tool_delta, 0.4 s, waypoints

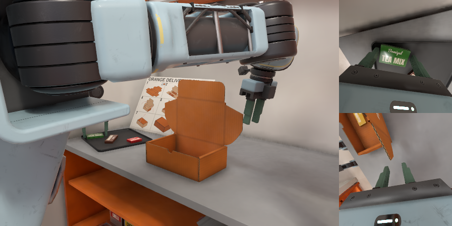R 247 182 800, -14 98 11, 78 4 62, 34. L -347 343 1215, -6 99 11, 93 2 37, 86. Base. Camera 361, 0 20 98, 100 1 0

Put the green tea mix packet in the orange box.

R500500500 L500500500500500500483 B500500500
